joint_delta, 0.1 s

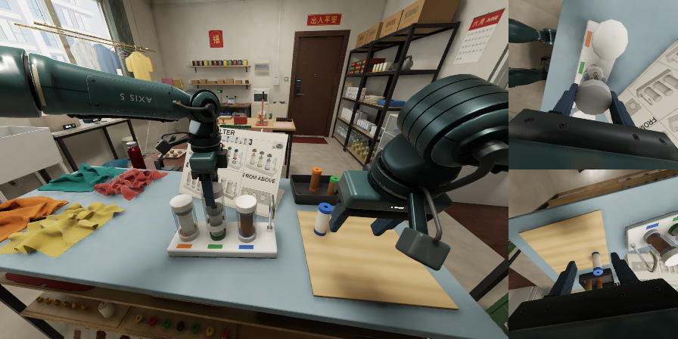R joints 123 59 -86 138 -75 99 -89, 323 -207 205, 34 -7 -94, 20 98 0, 63. L joints 129 15 -122 83 -49 79 140, 482 65 180, 0 0 -100, 100 -5 0, 55. Torso joints 295. Base. Head -5 28. Camera 120 -8 432, 88 -8 -46, -9 -100 0

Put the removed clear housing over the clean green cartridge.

L490502494514490480508490 B500500500
